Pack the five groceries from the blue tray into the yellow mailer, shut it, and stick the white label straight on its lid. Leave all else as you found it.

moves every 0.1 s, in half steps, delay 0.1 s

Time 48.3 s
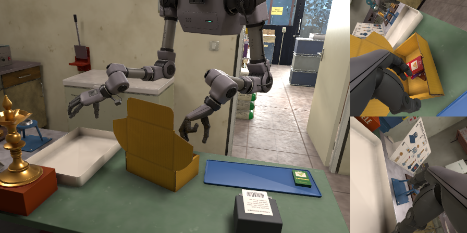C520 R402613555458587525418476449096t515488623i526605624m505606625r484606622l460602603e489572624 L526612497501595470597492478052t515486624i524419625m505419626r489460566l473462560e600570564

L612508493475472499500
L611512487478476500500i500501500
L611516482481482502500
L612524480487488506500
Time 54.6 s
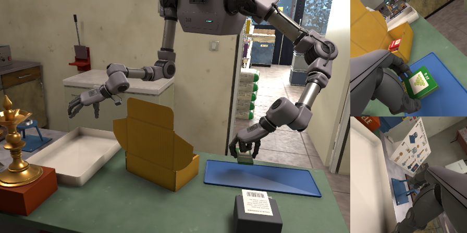C520 R402613555458587525418475449096t515488623i526605624m505606625r484606622l460602603e490572624 L567624493499600505599502489051t515487625i523421625m505421625r488457555l472460551e640536530

L388482516499490503500
L389480518499490503500
L390478520499488503500
L390478520499488503500
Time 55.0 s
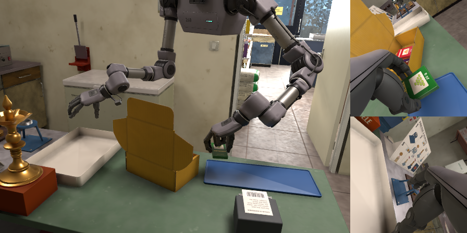C520 R402613555458587525418475449096t515488623i526605624m505606625r484606622l460602603e490572624 L543620496497600504600503496051t515487625i523421625m505421625r488457555l472460551e630548533

L387478519499488503500
L386478512498488501500
L388480503497488499500
L387482492496486497500
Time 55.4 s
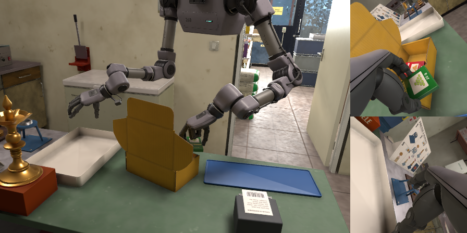C520 R402613555458587525418475449096t515488623i526605624m505606625r484606622l460602603e490572624 L520616500496600503600504505051t515487625i523421625m505421625r488457555l472460551e613561538

L388490487496486497500
L404516489498488496500
L427544491498490496500
L458570496
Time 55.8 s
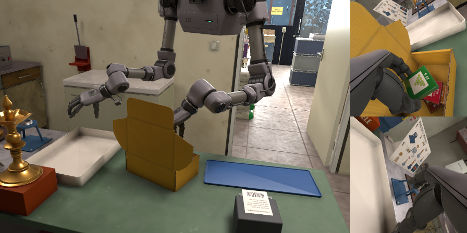C520 R402613555458587525418475449096t515488623i526605624m505606625r484606622l460602603e490572624 L497615498498600500599502514051t515487625i523421625m505421625r488457555l472460551e590570541

L484580499
L503568501
L504544500
L502522499
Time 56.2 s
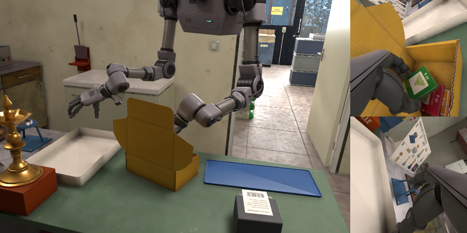C520 R402613555458587525418475449096t515488623i526605624m505606625r484606622l460602603e490572624 L492629497499600500599501516051t515487625i523421625m505421625r488457555l472460551e581572544

L502508499
hold
hold
R511494515489492505500 Lt501491499i500505500m500504499
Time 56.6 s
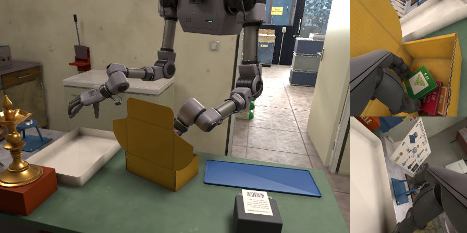C520 R402613555458587525418475449096t515488623i526605624m505606625r484606622l460602603e490572624 L492632497499600500599501516051t515487625i523421625m505421625r488457555l472460551e581572545

R521488530477482513500 L500494500t500497500i500502500m500502500
R529486542473478517500 L501468502t500501500i500499500m500499500
R530484539473478517500 L502440504
R530480535472478516500 L511424510498506501500i500499500m500499500
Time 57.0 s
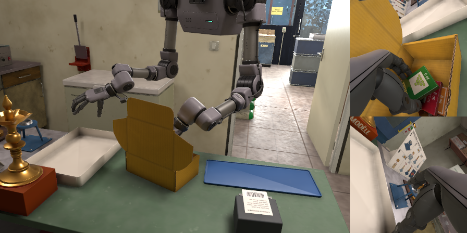C520 R405611559450586511425463445096t515488623i526605624m505606625r484606622l460602603e494573636 L492630498499600500599501516053t515488625i523420625m505420625r488457555l472460551e582572544

R529482537474476515500 L525430530495512503500t500501500i500499500m500499500
R530480539474476515500 L546454549491520504500t500503500i500497500m500497500
R529476537474474515500 L556476557489528505500t500505500i500495500m500495500r500501503l500501502
R527474534475474512500 L560490551489534505500t500503500r500502506l500501504
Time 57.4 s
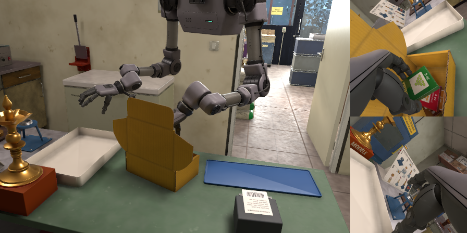C520 R411606566441580486440445442096t515488623i526605624m505606625r484606622l460602603e498572656 L497616503496600496600504508056t515490625i524418625m505418625r488457555l472460551e590571546

R526472532476472509500 L556492538489536505500r500502507l500501505
R525468528479470508500 L551494524491536504500m500499500r500502506l500501505
R525466524480468505500 L550494521491536504500r500501504l500501504
R523464520483466501500 L550496521491534504500r500500503
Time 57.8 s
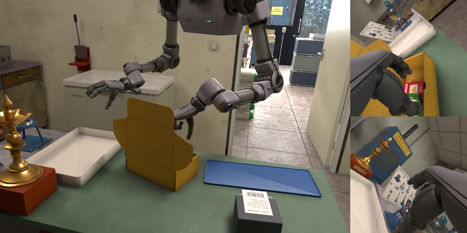C520 R417600571441571461456431442096t515488623i526605624m505606625r484606622l460602603e495566674 L509614511491599489598507483063t515493625i524414625m505414625r489460563l473462557e604568549

R524464517485464501500 L552498521491534504500
R522460514487464500500 L552498521491534504500r500500501l500500501
R522460509488464497500 L552498520489534505500
R520454506489464496500 L552498520489536505500
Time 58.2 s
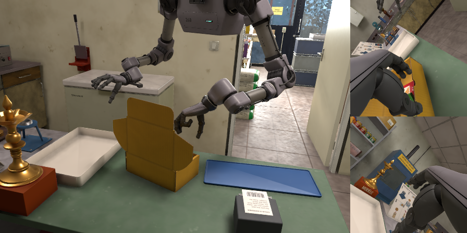C520 R422592574453565440471425441096t515488623i526605624m505606625r484606622l460602603e485557688 L519613515485598486591508459064t515493625i524414625m505414625r489460566l473462559e616562548

R520454504491464495500 L550498521491534504500
R521452501494462496500 L552498520491534504500
R521452499494462496500 L546498518492532506500
R522450494495464494500 L529500510495520504500
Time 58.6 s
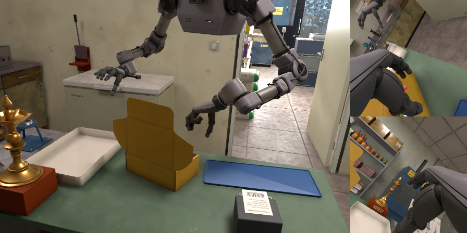C520 R428582575473561426485421440096t515488623i526605624m505606625r484606622l460602603e472547696 L529612519477596483578508437064t515493625i524414625m505414625r489460566l473462560e626556546

R521448492495462494500
R522446494495462494500
R522446494496464495500
R524442491495464494500
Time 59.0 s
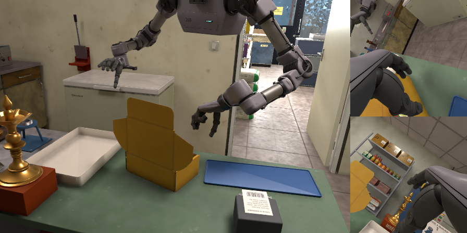C520 R433572573496559420498420441096t515488623i526605624m505606625r484606622l460602603e460538698 L533612521473595483571508430064t515493625i524414625m505414625r489460566l473462560e629553545

R526440490495462494500
R528438489495462494500
R529438486497462495500
R532438483497462495500
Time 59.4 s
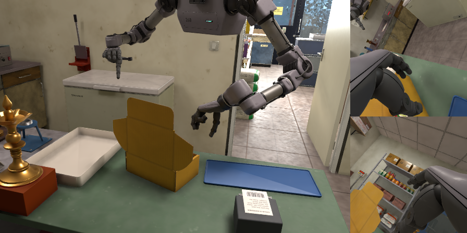C520 R439559571520557420510418444096t515488623i526605624m505606625r484606622l460602603e452533696 L533612521473595484572508431064t515493625i524414625m505414625r489460566l473462560e629553545

R533436482498462496500
R536432478498462496500
R537432476501462497500
R533440477503466496500
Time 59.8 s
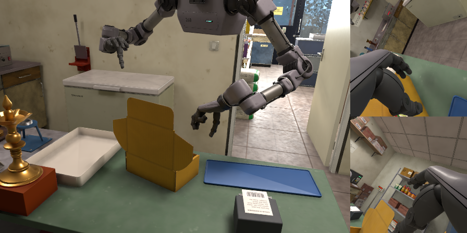C520 R447546568542555428522417449096t515488623i526605624m505606625r484606622l460602603e448538689 L533612521473595483572508431064t515493625i524414625m505414625r489460566l473462560e629553545

R529450482504472498500
R517470490502484499500
R506488495
hold
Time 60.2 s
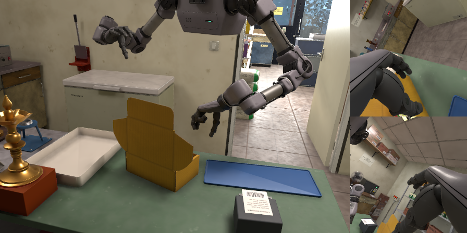C520 R453536565556556439531418453096t515488623i526605624m505606625r484606622l460602603e447546677 L533612520474595483572508431064t515493625i524414625m505414625r489460566l473462560e629553545

hold
hold
B502499505
B506497513
B511494523
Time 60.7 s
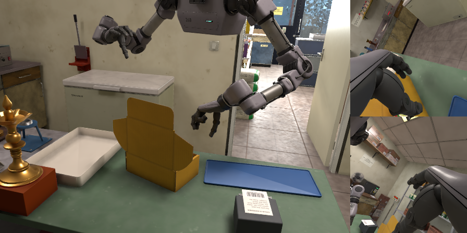C520 R453536564556556439531417453096t515488623i526605624m505606625r484606622l460602603e446547676 L533612520474595483572508431064t515493625i524414625m505414625r489460566l473462560e629553545

B515491533
B519489543
B523488551
B526486559
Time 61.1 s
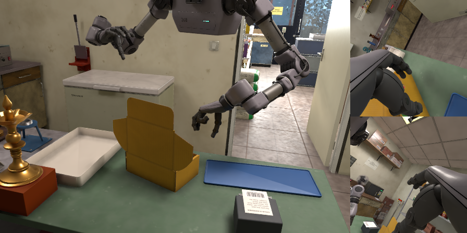C520 R451536555561556444535417456096t515488623i526605624m505606625r484606622l460602603e434547665 L535612518475595481578508438064t515493625i524414625m505414625r489460566l473462560e628553551

B530485566
B533483573
B536482578
B537481581
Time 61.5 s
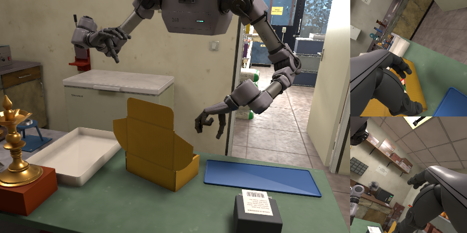C520 R450536534571556457543417463096t515488623i526605624m505606625r484606622l460602603e413547640 L538612514479595477588508453064t515493625i524414625m505414625r489460566l473462560e624553563

B538481584
B539481586
B540481587
B539481587
